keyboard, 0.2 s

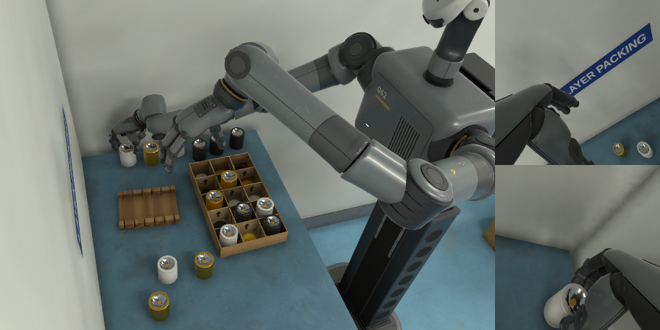R -305 1119 1133, 0 100 0, -95 0 30, 48, tips 16 13 124, 26 77 125, 6 77 125, -13 40 66. L -46 651 666, 0 100 0, 92 0 40, 96, tips 17 13 122, 29 -106 123, 6 -107 125, -18 -107 121. Base. Camera 1186, 7 71 70, 100 -9 0

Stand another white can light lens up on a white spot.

R> x16 thumb 1 15 -3 index 0 -6 -1 middle 0 -5 -3 ring 0 0 -3
